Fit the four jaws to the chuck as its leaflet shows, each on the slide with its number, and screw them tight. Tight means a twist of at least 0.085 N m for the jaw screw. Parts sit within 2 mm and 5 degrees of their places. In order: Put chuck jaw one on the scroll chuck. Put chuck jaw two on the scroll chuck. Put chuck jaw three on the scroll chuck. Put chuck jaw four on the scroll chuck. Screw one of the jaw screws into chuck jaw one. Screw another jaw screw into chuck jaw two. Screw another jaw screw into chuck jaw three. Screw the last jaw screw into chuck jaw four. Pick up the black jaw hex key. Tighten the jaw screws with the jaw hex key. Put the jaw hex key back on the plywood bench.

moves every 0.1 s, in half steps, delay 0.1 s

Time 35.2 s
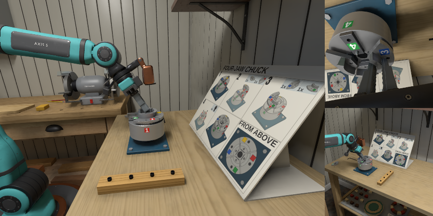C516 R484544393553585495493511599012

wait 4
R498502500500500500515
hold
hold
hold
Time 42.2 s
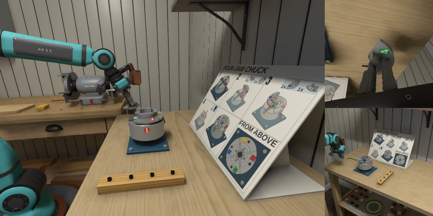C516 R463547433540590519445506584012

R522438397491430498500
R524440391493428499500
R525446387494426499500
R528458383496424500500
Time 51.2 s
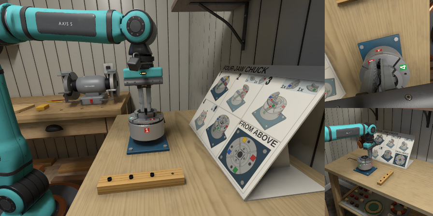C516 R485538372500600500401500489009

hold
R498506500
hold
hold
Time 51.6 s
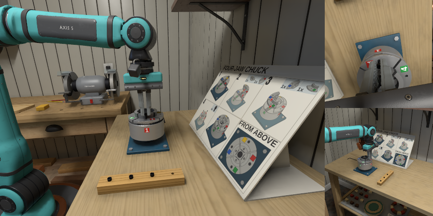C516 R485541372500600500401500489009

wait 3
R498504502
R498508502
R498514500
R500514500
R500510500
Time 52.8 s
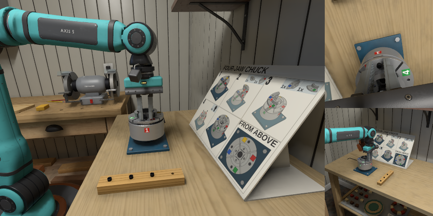C516 R485544372500600500401500489014

hold
R494500499
R492504497
R492504485
R495500473
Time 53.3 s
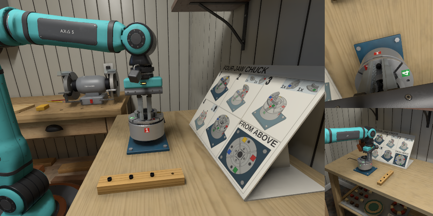C516 R484545372500600500401500489013

R505500476
R513498489
R512498517
R504498537
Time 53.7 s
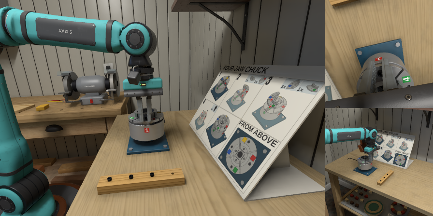C516 R485545368500600500401500489013

R486498533
R480498522
R485498488
R494496465
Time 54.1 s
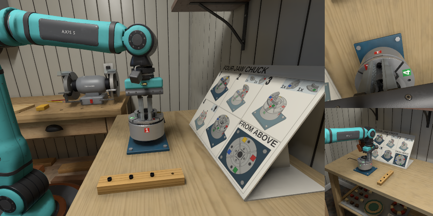C516 R484545373500600500401500489013

R508496467
R514496485
R512498515
R502498534
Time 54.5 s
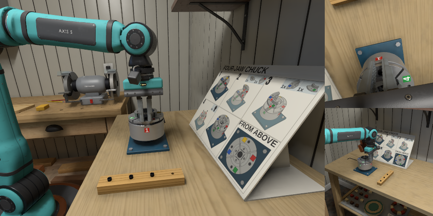C516 R485545369500600500401500489013

R486498533
R480498522
R485498488
R494498465
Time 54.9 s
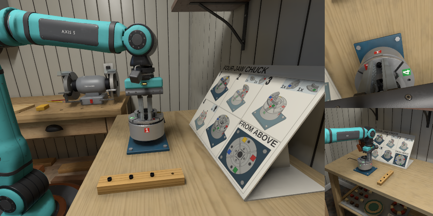C516 R484545373500600500401499489013

R508498467
R514498483
R512496515
R502498536
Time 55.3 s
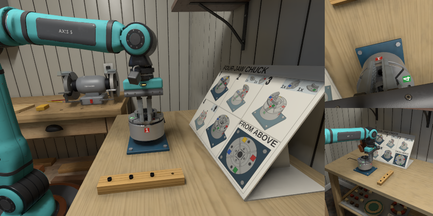C516 R485545369500600500401500489013

R486498533
R480498522
R485498488
R494496465
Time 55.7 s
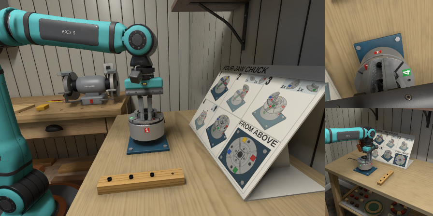C516 R484545373499600500401499489013

R508496467
R514496483
R512498515
R502498536
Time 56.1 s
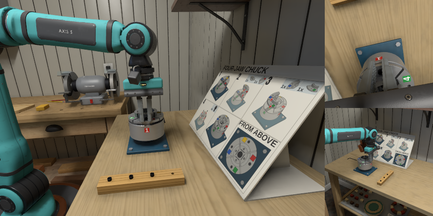C516 R485545369500600500401500489013

R486498533
R479498524
R485498490
R494498465
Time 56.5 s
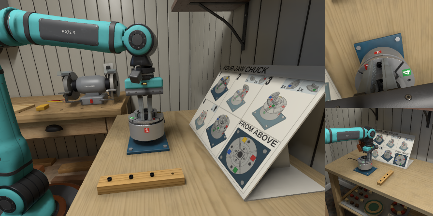C516 R484545373500600500401499489013

R508498465
R514496483
R512496515
R504498537
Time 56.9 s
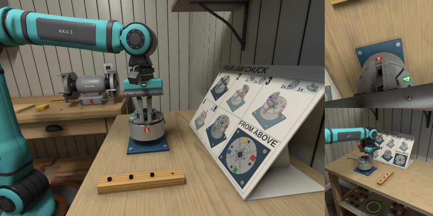C516 R485545369500600500401500489013

R496498534
R499498528
hold
hold
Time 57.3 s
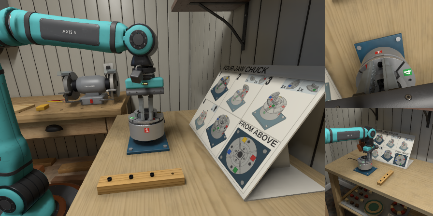C516 R485545373499600499401499489015

hold
R492498501
R484498496
R486498480
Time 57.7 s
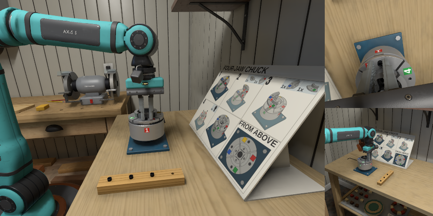C516 R485545373499600500401499489014

R494498465
R508498467
R514498483
R512496515
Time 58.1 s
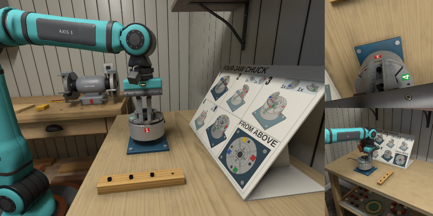C516 R485545369500600500401500489013

R502498536
R486498533
R479498524
R485498490
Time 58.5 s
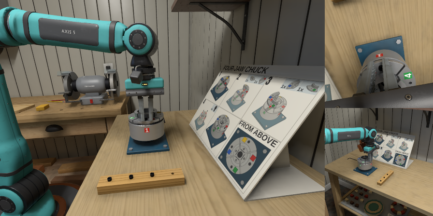C516 R485545372499600500401499489013

R494496465
R508496467
R514496483
R512498515
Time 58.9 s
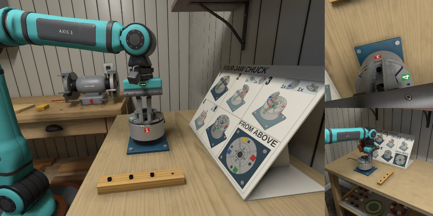C516 R485545369500600500401500489013

R502498534
R486498533
R479498524
R481498504
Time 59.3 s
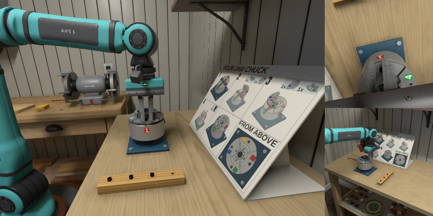C516 R485545370500600499401500489013

R493498473
R508498467
R514498483
R513498513
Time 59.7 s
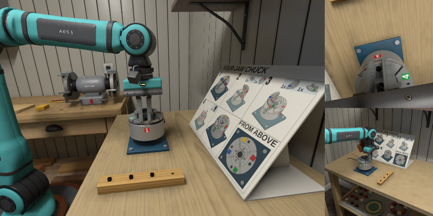C516 R484545370500600500401500489013

R502498534
R486498533
R479498524
R484498496
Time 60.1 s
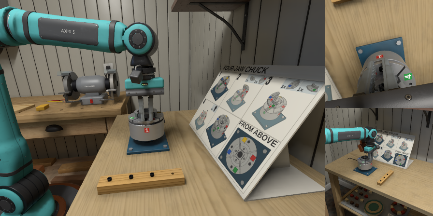C516 R485545371499600499401499489013

R494498467
R508498467
R514498481
R513498511
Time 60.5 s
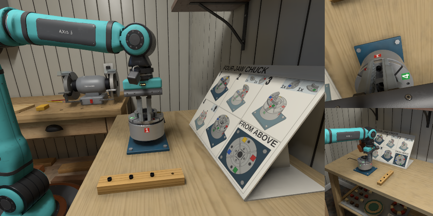C516 R484545370500600501401500489013

R502498534
R486498533
R477498528
R484498502
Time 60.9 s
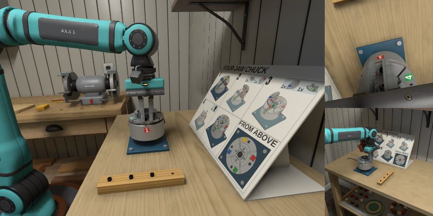C516 R485545371499600499401499489014

R493496475502502498509
R501494474
R504492482
R506488499
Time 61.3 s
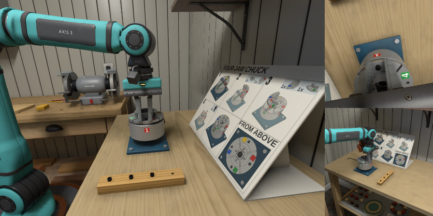C516 R484545370500600500401501490022

R503486506
R499488508
hold
hold
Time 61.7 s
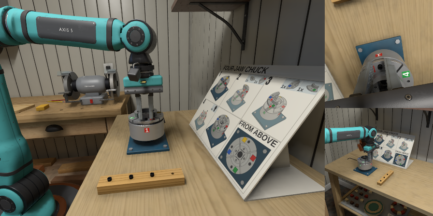C516 R485543370500600500401500490022

hold
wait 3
R498486498
R498472496
R497454488500508500500
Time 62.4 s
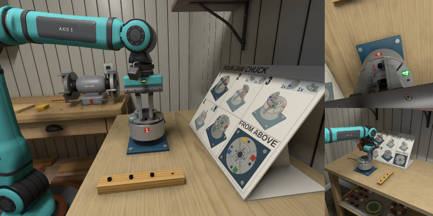C516 R485542370500600500401500490022

R496446479500518500500
R492470459500542500500
R490502439500562500500
R488532426500578500500
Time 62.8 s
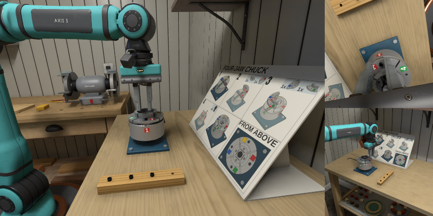C516 R484535366500600500400500506022

R487544423500582500500
R486548423498584500500
R486550424498584501500
R486550423498584501500
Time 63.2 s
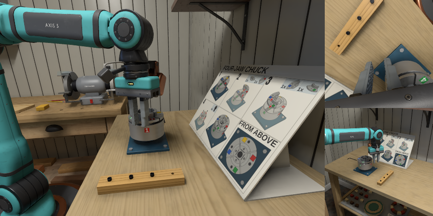C516 R482543352500600500415500553022

R485550425500582500500
R486548427499578499500
R488544433498572499500
R489542443498560499500
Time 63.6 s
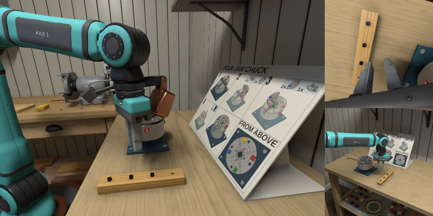C516 R480552339500600501451499587022

R491538455498548499500
R493530472498532499500
R496524486498518499500
R497512495
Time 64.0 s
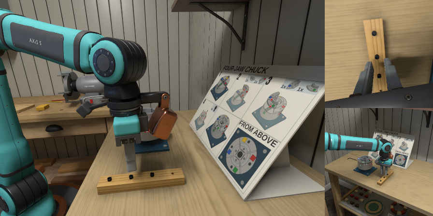C516 R479559331500600500478500597022

R498504500500502500500
hold
hold
hold
hold
